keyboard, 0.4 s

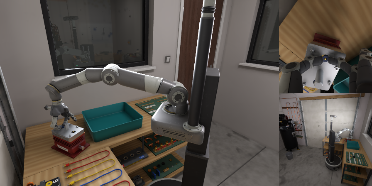R -534 606 947, 0 100 0, 23 0 97, 14, tips 0 -20 157, 30 112 168, 0 18 161, -30 106 171. Base. Camera 753, 0 35 94, 100 0 0

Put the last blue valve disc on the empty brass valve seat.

> thumb 0 -4 1 middle 0 5 2
